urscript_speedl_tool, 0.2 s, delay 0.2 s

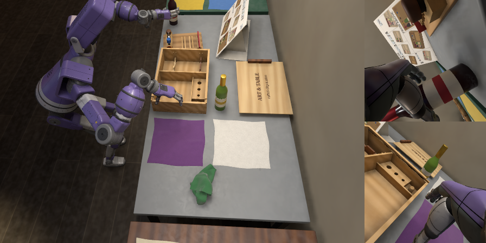R -114 1052 836, 0 100 0, 99 0 10, 96, tips 15 -12 123, 21 106 124, 4 106 125, -13 107 122. L -121 1095 1658, 43 14 89, -90 0 44, 81, tips 15 0 125, 20 -95 126, 4 -98 125, -12 -96 122. Base. Camera 1202, -4 83 56, 100 4 0

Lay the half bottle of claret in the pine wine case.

speedl(in_tool([0.000, 0.000, 0.000, 0.00, 0.00, 0.00]), a=5) # right
rq_move(0) # right
set_thumb([0.000, 0.000, 0.000]) # right
set_index([0.000, 0.000, 0.000]) # right
set_middle([0.000, 0.000, 0.000]) # right
set_ring([0.000, 0.000, 0.000]) # right
speedl(in_tool([0.001, 0.002, 0.005, 0.00, 0.00, 0.00]), a=5) # left
rq_move(51) # left
set_thumb([0.000, 0.000, 0.000]) # left
set_index([-0.004, -0.001, -0.004]) # left
set_middle([0.000, 0.000, 0.000]) # left
set_ring([0.000, 0.000, 0.000]) # left
set_base([0.000, 0.000, 0.00])
